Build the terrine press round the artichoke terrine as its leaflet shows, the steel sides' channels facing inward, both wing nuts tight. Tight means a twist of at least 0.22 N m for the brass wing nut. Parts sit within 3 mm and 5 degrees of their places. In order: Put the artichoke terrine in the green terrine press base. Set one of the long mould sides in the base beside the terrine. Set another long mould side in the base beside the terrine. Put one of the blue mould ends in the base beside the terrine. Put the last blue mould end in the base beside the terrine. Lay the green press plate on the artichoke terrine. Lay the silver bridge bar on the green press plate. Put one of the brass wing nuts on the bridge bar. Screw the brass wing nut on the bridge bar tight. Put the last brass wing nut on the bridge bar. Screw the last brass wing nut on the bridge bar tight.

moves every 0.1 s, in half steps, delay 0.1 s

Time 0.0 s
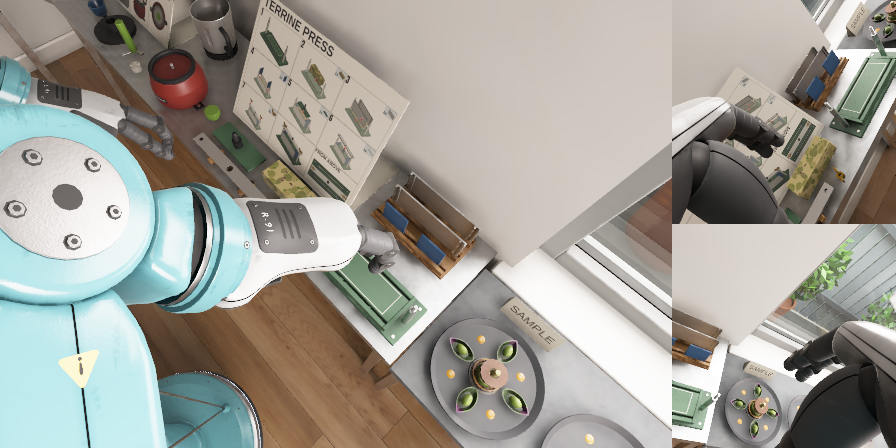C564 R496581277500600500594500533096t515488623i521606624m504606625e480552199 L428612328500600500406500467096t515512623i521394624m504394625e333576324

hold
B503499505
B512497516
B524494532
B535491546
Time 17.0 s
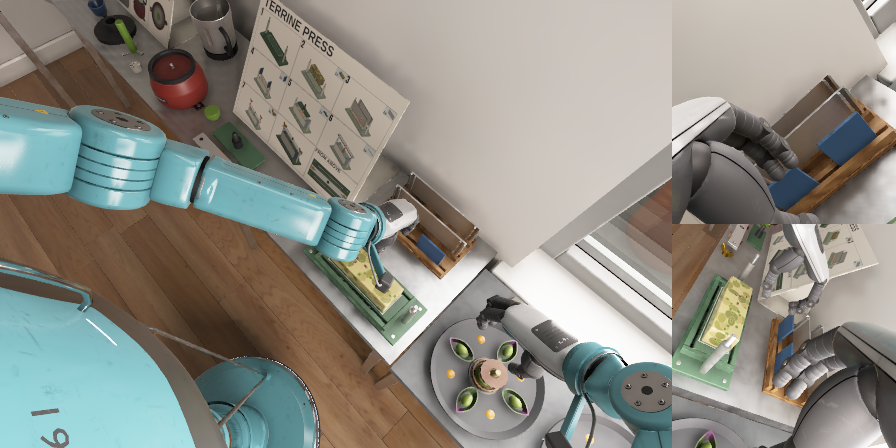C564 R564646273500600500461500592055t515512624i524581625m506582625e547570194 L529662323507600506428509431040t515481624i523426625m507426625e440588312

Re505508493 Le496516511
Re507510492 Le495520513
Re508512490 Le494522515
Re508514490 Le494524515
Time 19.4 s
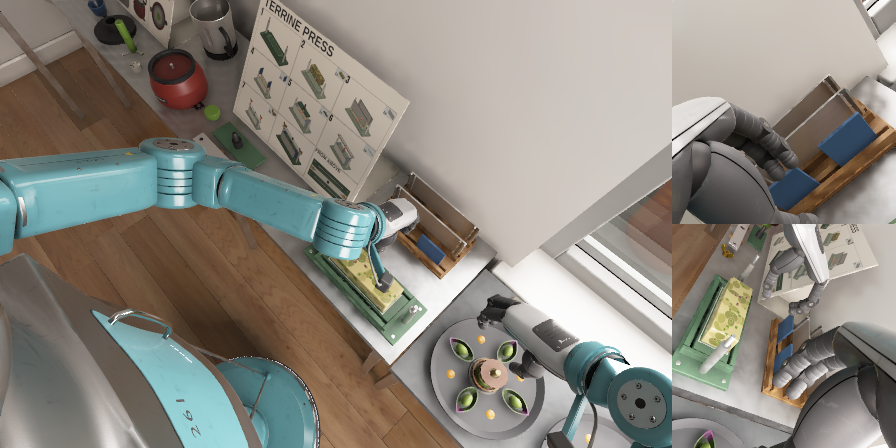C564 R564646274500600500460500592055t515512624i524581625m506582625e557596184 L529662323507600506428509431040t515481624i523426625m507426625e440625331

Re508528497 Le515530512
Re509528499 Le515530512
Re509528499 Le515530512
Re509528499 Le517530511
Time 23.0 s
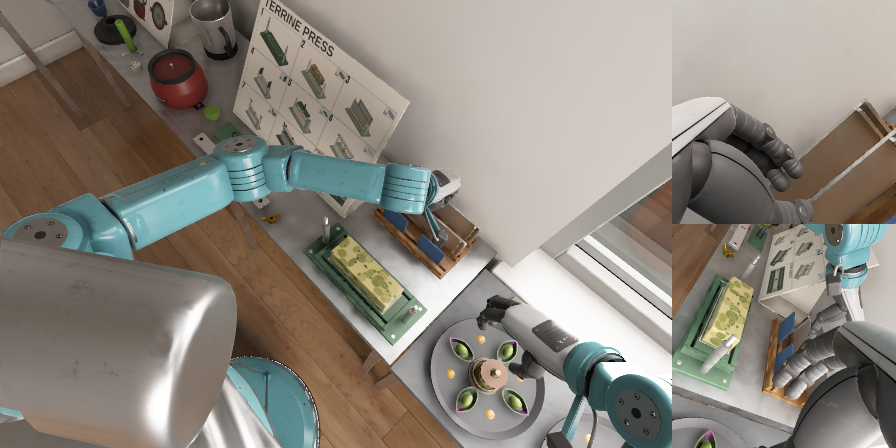C564 R564646273500600500460500592055t515512624i524581625m506582625e566624187 L551669343505600506428508431015t516468623i524438625m507438625e462640344

L500502500t500492498i500503499m500503499
Lt500501500i500499500m499500500
L500502500t500496499i500503500m500503499
L500514500t499505502i500499501m500498501
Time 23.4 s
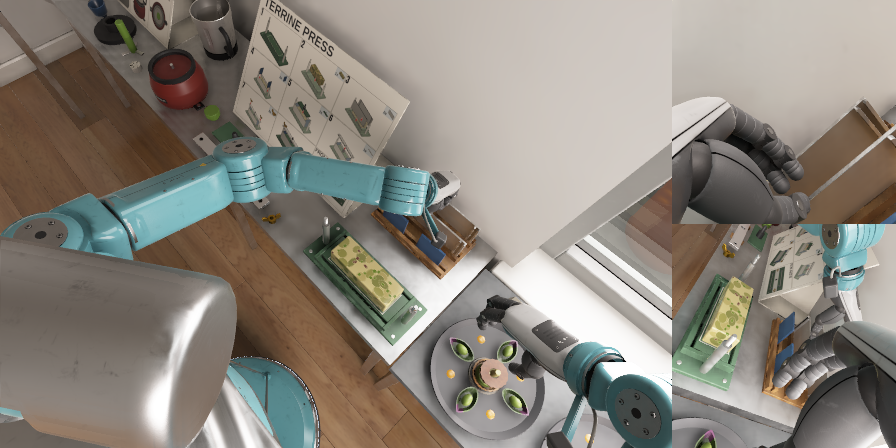C564 R564646273500600500460500592055t515512624i524581625m506582625e566624187 L551670343506600507428509431011t516465623i524438625m506439624e462641344

L500528500498502499500
L499532502
L501526503
L500516500
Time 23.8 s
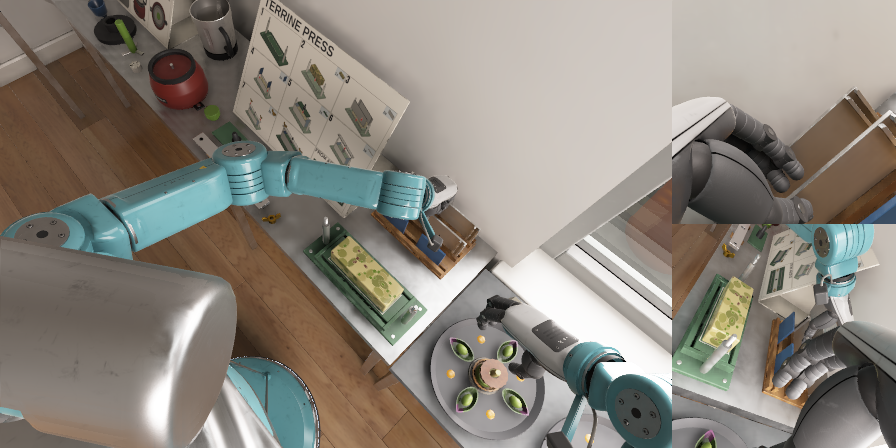C564 R564646273500600500460500592055t515512624i524581625m506582625e566624187 L551675343506600506427508432015t515468625i524438625m506438625e461643344

hold
L500500500
Lt500496500i500502500m500502500
Lt500494500i500505500m500505500
Lt500494500
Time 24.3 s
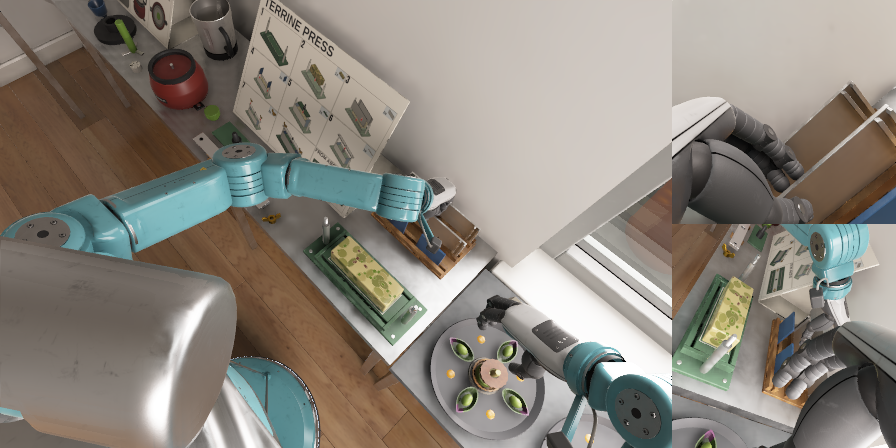C564 R564646273500600500460500592055t515512624i524581625m506582625e566624187 L551676343506600506427508432013t515467625i524439625m506439625e461644344

Lt500494500i500505500m500505500
Lt500494500i500505500m500505500
Lt500495500i500505500m500505500
Lt500497499i500501500m500501500
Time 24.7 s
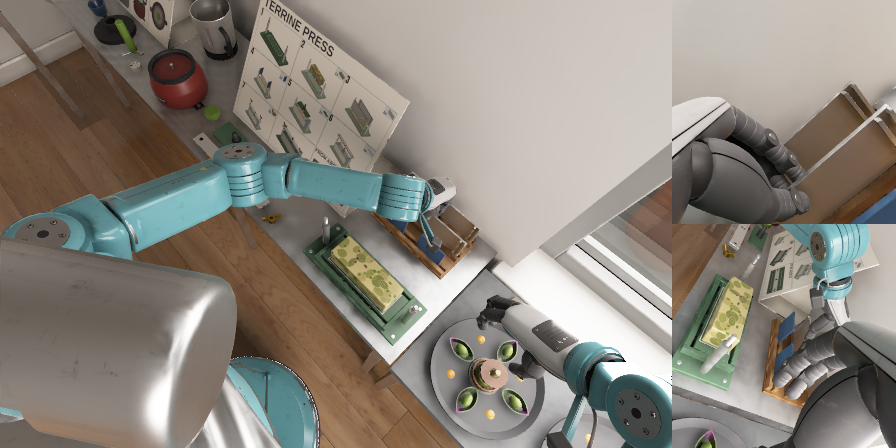C564 R564646273500600500460500592055t515512624i524581625m506582625e566624187 L551676343506600506427508432002t515461625i524444626m506444625e461644344

Lt501492497i499502499m500502499
Lt501487495i499505498m499504497
Lt502485494i499507497m499506496
hold
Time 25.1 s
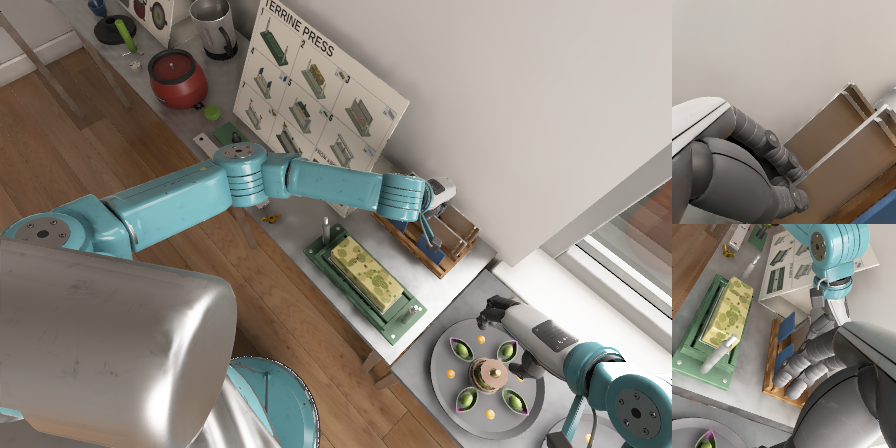C564 R564646273500600500460500592055t515512624i524581625m506582625e566624187 L551676343506600506427508432000t515460625i524445626m506445626e461644344

Li498507497m500507497
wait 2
L499472497
L495442496
L491408490501500498500
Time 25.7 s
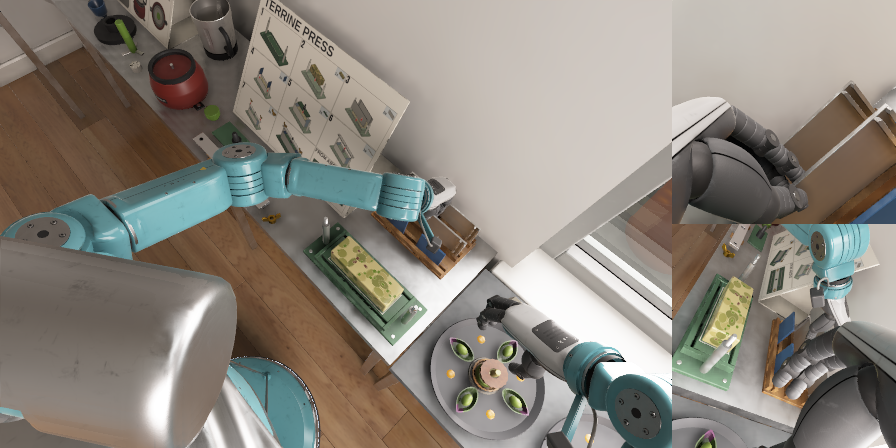C564 R564646273500600500460500592055t515512624i524581625m506582625e566624187 L551675343506600506427508432000t515459624i524445625m507445625e461644344

L484392485500504500500e507446514
L476402480499524502500
L471428476500546504500
L467460474500560504500
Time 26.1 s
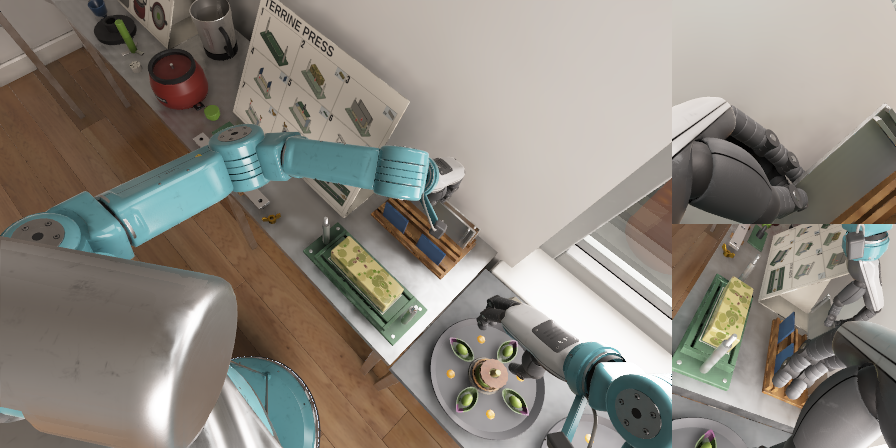C564 R564646273500600500460500592055t515512624i524581625m506582625e566624187 L548655340507600505423509437000t515459624i524445625m507445625e461635347

L469480475500564504500
L469492475499566504500
L471492476499566504500
L471492476500566504500
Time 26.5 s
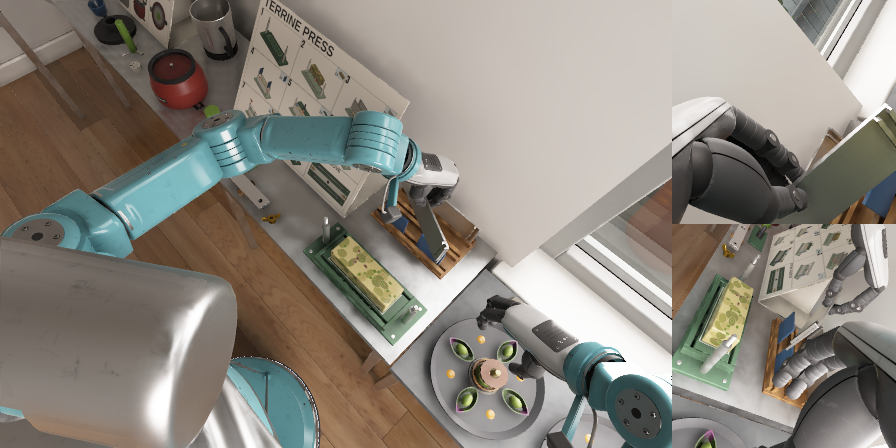C564 R564646273500600500460500592055t515512624i524581625m506582625e566624187 L541649334505600503402506483000t515459624i524445625m507445625e453635354

L471492476500566504500
L471494476499566504500
L469494475499564504500
L471494476500564504500
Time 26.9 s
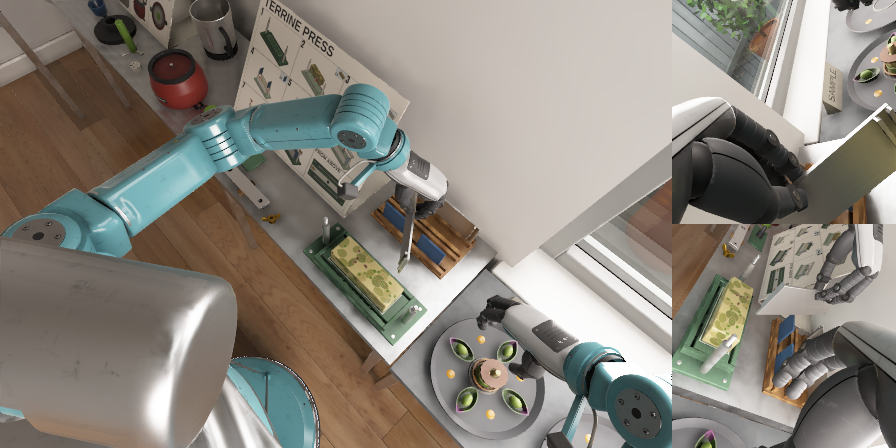C564 R564646273500600500460500592055t515512624i524581625m506582625e566624187 L534647328504600501405503531000t515459624i524445625m507445625e451635356

L472496474500566504500
L472496474499566504500
L472498474499564502500
L474500474501564503500
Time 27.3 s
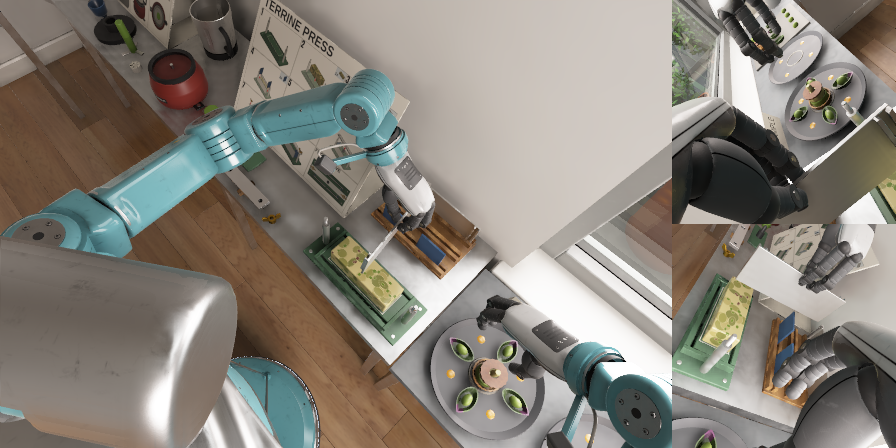C564 R564646273500600500460500592055t515512624i524581625m506582625e566624187 L529647324502600500425501566000t515459624i524445625m507445625e452635355

L474500474501566503500e520484487
L474502474501566503500e516472493
L472504474500566500500e511460500
L474504474500564500500e512454498
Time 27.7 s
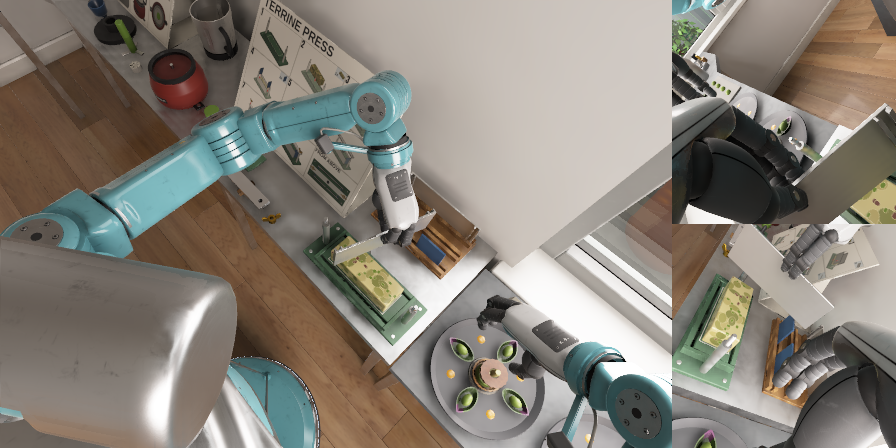C564 R564646273500600500460500592055t515512624i524581625m506582625e566624187 L523647318501600500464500593000t515459624i524445625m507445625e456632353

L473504476500564500500e515452495
R500500500 L474504474500564500500e517454490
L474504474500564500500e521454485
L474504474500566500500e523454481
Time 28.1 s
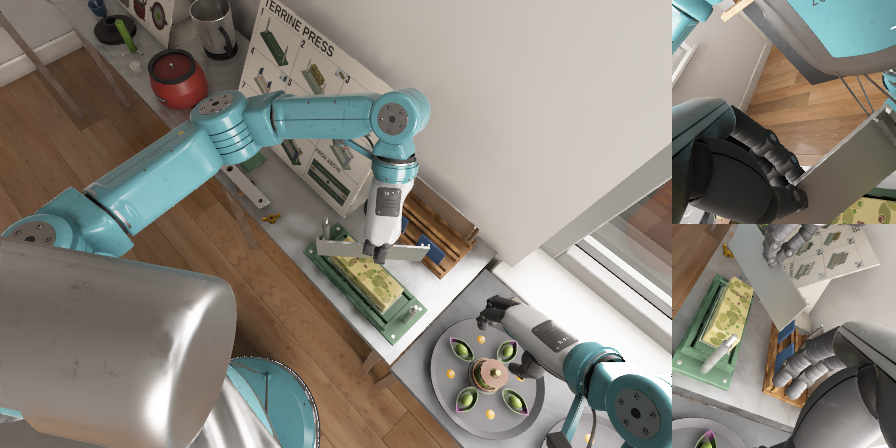C564 R564646273500600500460500592055t515512624i524581625m506582625e566624187 L517648313501600500511500599000t515459624i524445625m507445625e459622352

L473508476502566501500e524462477
L477520478499564502500e526478474
L479538481497560503500e523488475
L487564489497544503500e518512481
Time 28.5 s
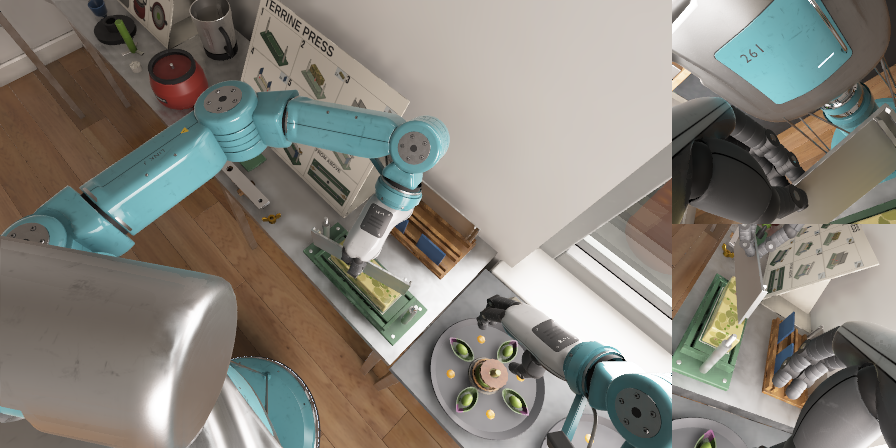C564 R564646273500600500460500592055t515512624i524581625m506582625e566624187 L512650308501600500556500583000t515459624i524445625m507445625e463615347

L497582497499524504500e513534488
L500574500499510502500e507538494
L500552500t501487496e501528498
L500524500e500512500
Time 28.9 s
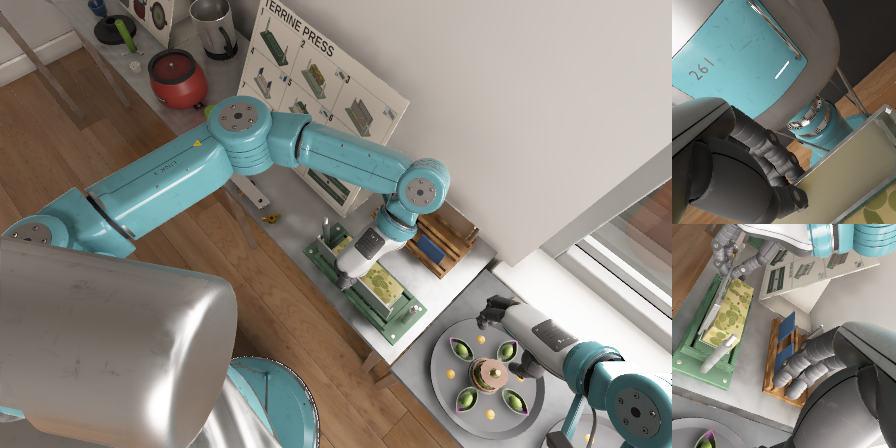C564 R564646274500600500460500592055t515512624i524581625m506582625e567624187 L510665306498600498572503569000t515459624i524445625m507445625e466620345

hold
hold
hold
hold
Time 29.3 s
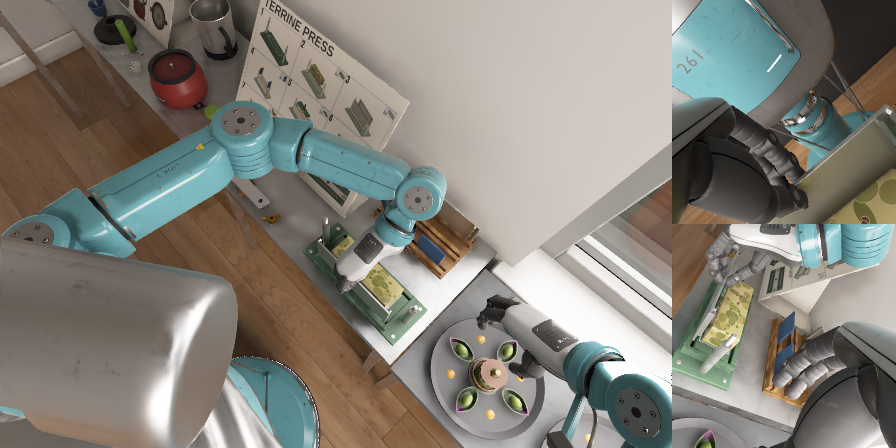C564 R564646274500600500460500592055t515512624i524581625m506582625e567624187 L510669306498600498573502569000t515459625i524445625m507445625e466621345

hold
L500502500
L504504501
L506508502498500499500
L506510502
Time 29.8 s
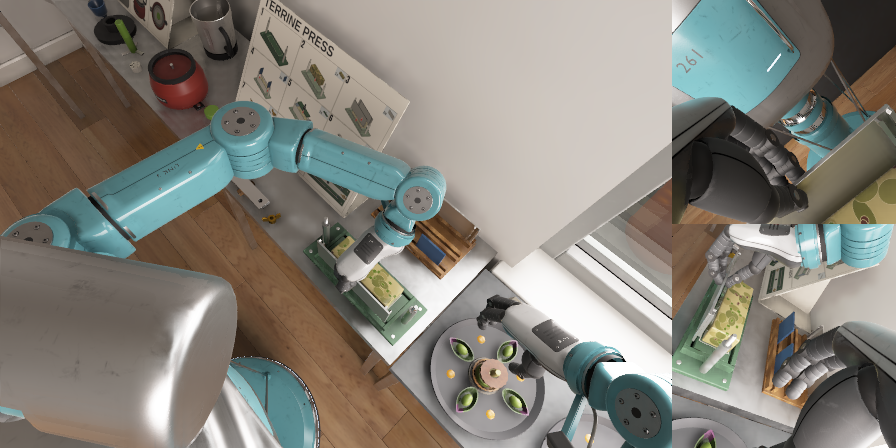C564 R564646273500600500460500592055t515512624i524581625m506582625e566624187 L511669306498600498572502569000t515459625i524445625m507445625e466622345

L504510501
L500510500
L500510500
L500510500
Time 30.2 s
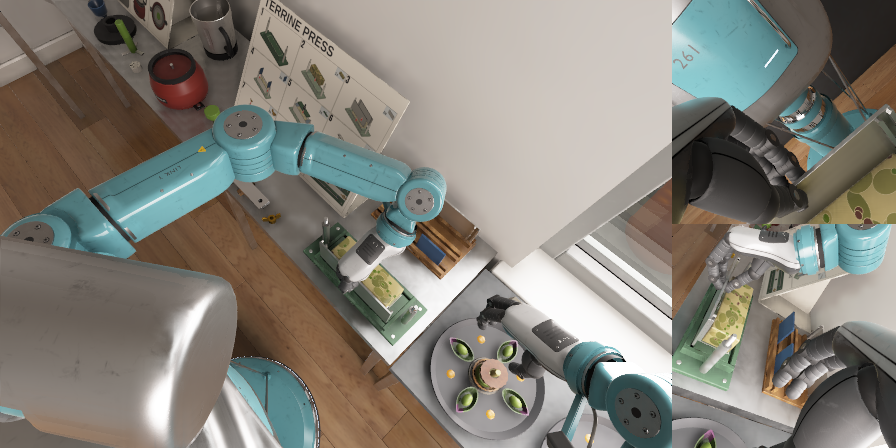C564 R564646273500600500460500592055t515512624i524581625m506582625e566624187 L511671307499600498572503569000t515459625i524445625m507445625e467623344

L500510500499500502500
L502510501
L501510503497500501500
L501510503497500501500
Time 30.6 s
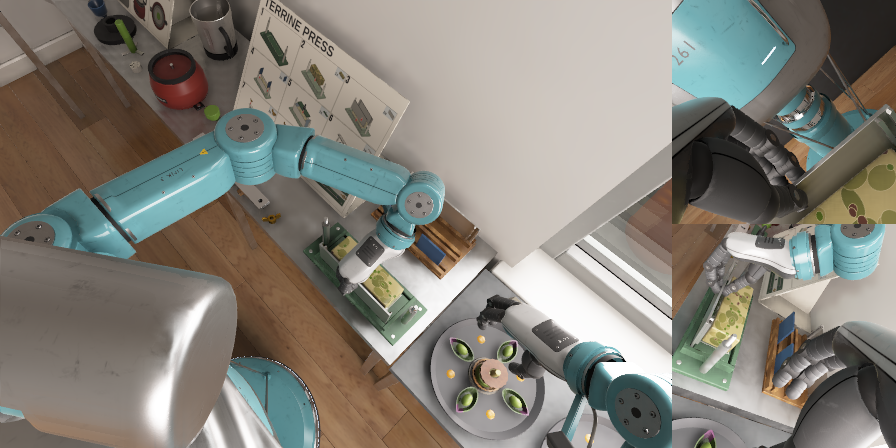C564 R564646273500600500460500592055t515512624i524581625m506582625e566624187 L512674307498600497572504569000t515459625i524445625m507445625e467625343

L499508502
hold
L500498500
hold
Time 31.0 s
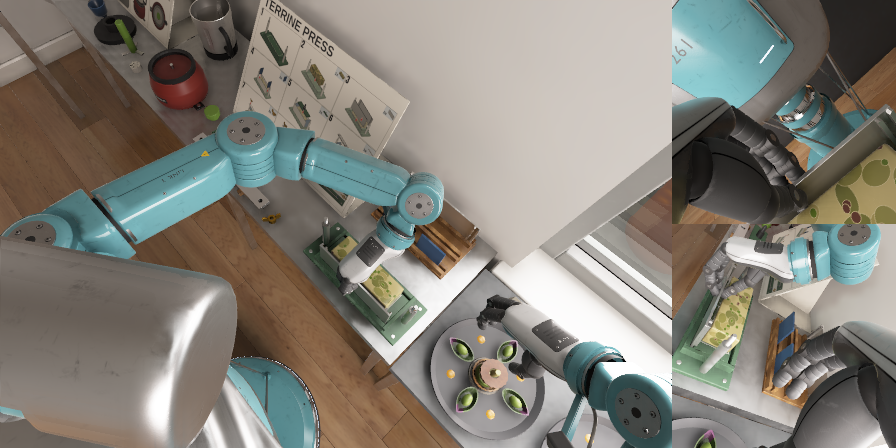C564 R564646273500600500460500592055t515512624i524581625m506582625e566624187 L512675307497600496572505569000t515459625i524445625m507445625e467626343

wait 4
L501500498t501490496i499505498m499505497
Lt500496499i500502499m500502499
L500500500t500501500i500499500m500499500
Lt500501500i500499500m500499500
Lt500502500i500498500m500498500
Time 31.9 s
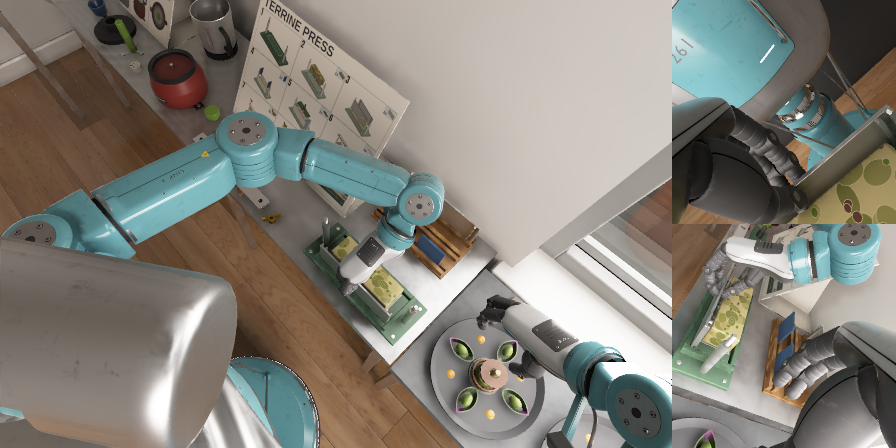C564 R564646273500600500460500592055t515512624i524581625m506582625e566624187 L512675307497600496572505569002t515461625i524444625m507444625e467626343

Lt500502500i500498500m500498500
Lt500507500i500495500m500495500
Lt500509499i500495500m500495500
Lt501509499
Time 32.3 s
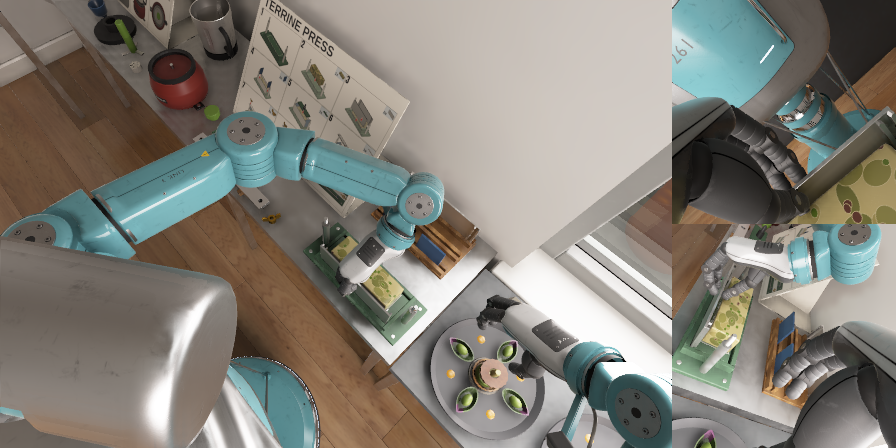C564 R564646273500600500460500592055t515512624i524581625m506582625e566624187 L512675307497600496572505569007t515463625i524441625m507441625e467626343

Lt501505499
L500496500t501500500
L500474500t500498501
L502452501500496500500
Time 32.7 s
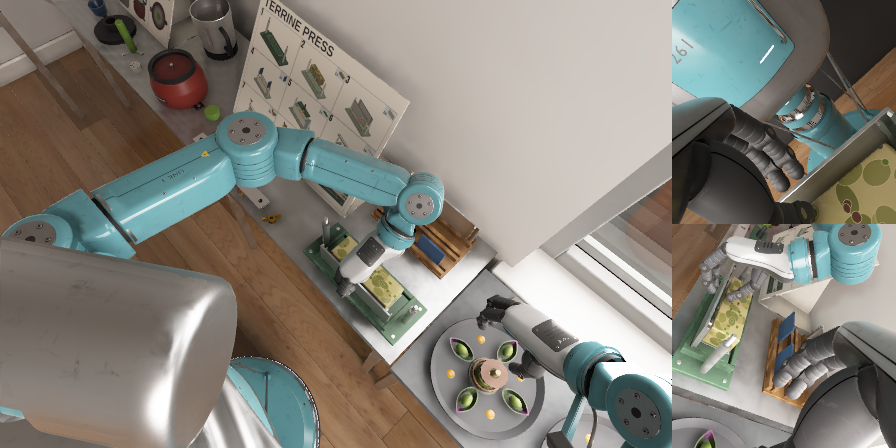C564 R564646273500600500460500592055t515512624i524581625m506582625e566624187 L512675307497600496572505569018t515471624i524438625m507438625e467626343

L510444508502478501500
L517448517502458501500
L523466522502444501500e477480525
L525482523502440501500e472486528
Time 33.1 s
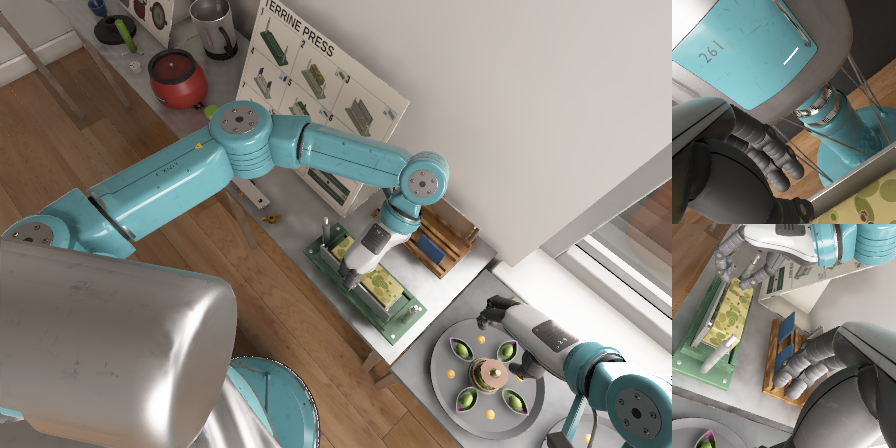C564 R564646273500600500460500592055t515512624i524581625m506582625e567624187 L514665309498600497561504579016t515469625i524438625m507438625e466621345

L525490525502438501500e471492529
L526490526502438501500e467496528
L526490526503438499500e467494528
L527490524503438499500e466492527
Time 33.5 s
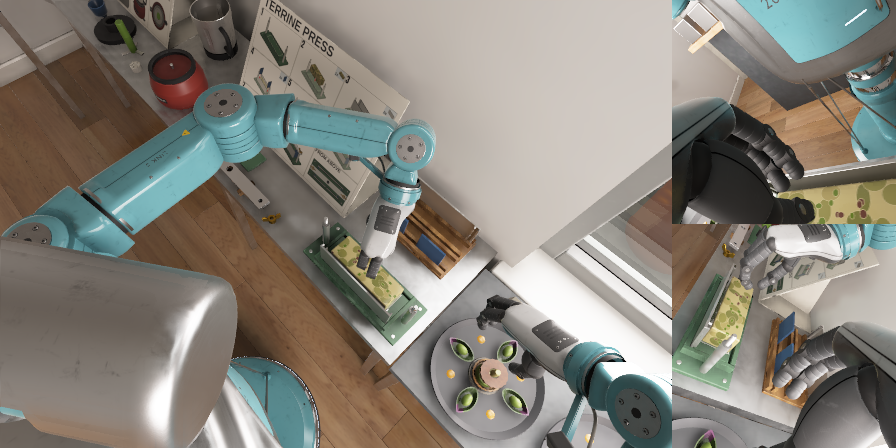C564 R564646273500600500460500592055t515512624i524581625m506582625e567624187 L519661314498600498520503598016t515469625i524438625m507438625e460619351

L525492523500438500500e466490527
L526492526500436500500
L526492526503436499500
L526492526501438498500
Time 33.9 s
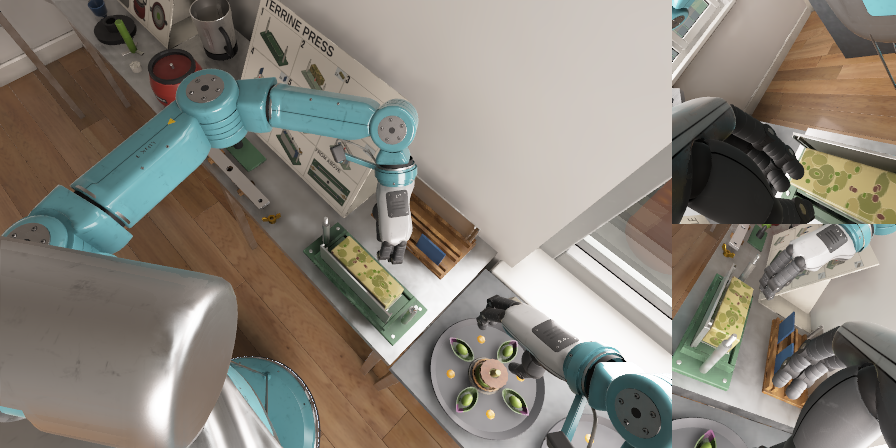C564 R564646274500600500460500592055t515512624i524581625m506582625e567624187 L525659320499600498469501595016t515469625i524438625m507438625e451616358

L528494526500438496500
L530498527500438494500e473480515
L530500527500438494500e474472511
L530500527499438491500e475470509
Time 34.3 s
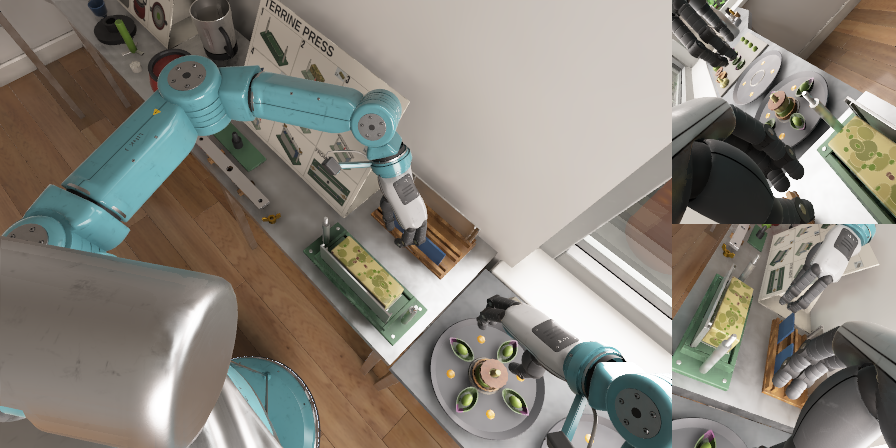C564 R564646274500600500460500592055t515512624i524581625m506582625e567624187 L531658325502600499434502575016t515469625i524438625m507438625e447614360

L531502530500438489500
L533504530500438489500
L534506528501438487500
L534508528499440487500
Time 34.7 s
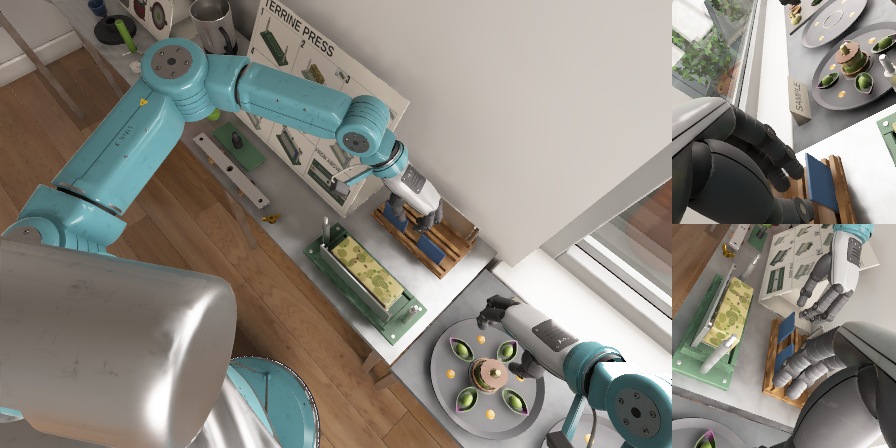C564 R564646274500600500460500592055t515512624i524581625m506582625e566624187 L538659331509600502408507539016t515469625i524438625m507438625e443607361

L534508528499440487500
L533510530501438487500
L536508529501436486500
L538508530502436484500
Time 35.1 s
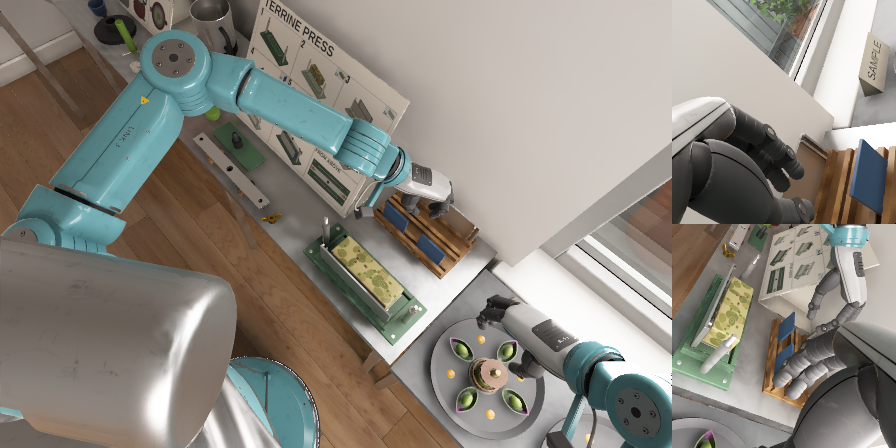C564 R564646274500600500460500592055t515512624i524581625m506582625e566624187 L545661337516598507401516496016t515469625i524438625m507438625e446603359

L538508530501438486500e544518475
L536510529501438486500e552518467
L535520531501440487500e553526463
L536532529501448487500e555534459
